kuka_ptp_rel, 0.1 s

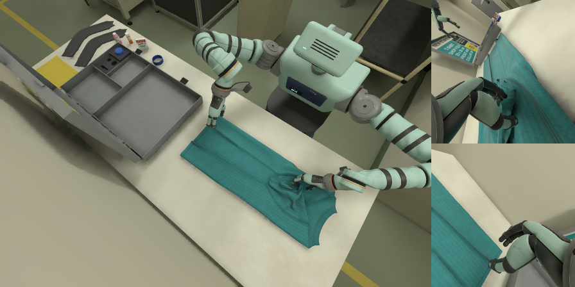R joints 121 75 -62 106 -126 110 -162, 558 -181 242, -7 0 -100, 99 10 -7, 38, tips 12 14 105, 18 65 105, 3 65 105. L joints 78 98 -58 126 119 -46 -22, 502 223 40, 24 0 -97, -27 96 -7, 39, tips 12 -14 105, 17 -65 106, 3 -65 106. Torso joints 96. Base. Camera 839 72 906, -28 -28 -92, -63 77 -4

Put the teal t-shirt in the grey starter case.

R: GRIP(38.1)
L: PTP_REL {A1 1.27, A2 0.41, A3 0.65, A4 -0.10, A5 2.24, A6 -2.04, A7 1.43}
L: GRIP(41.6)
L: SET_thumb({thumb_x 0.9, thumb_y 1.6, thumb_z 0.0})
L: SET_index({index_x 0.0, index_y -0.9, index_z 0.0})
